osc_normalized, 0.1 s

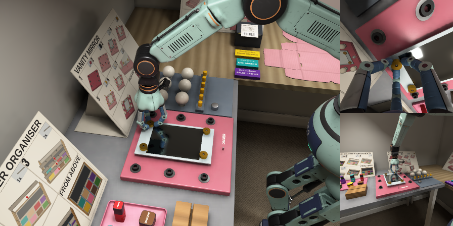R 600 55 55, 1 0 -100, -54 84 -1, 21, tips 0 -18 147, 16 10 147, -15 9 147. Base. Camera 407 822 841, 12 -72 -68, -99 -17 1

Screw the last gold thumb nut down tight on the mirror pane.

[0.000, 0.001, 0.004, 0.000, 0.001, -0.263, 0.93, 0.000, 0.000, 0.000, 0.000, 0.000, 0.000, 0.000, 0.000, 0.000, 0.000, 0.000, 0.000]
